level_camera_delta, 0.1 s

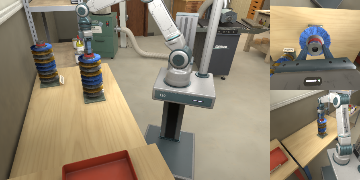R -278 387 1098, 0 100 0, 43 0 -90, 51. Base. Camera 730, 1 52 85, 100 -1 0

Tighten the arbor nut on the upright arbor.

R500500500500562500483 B500500500
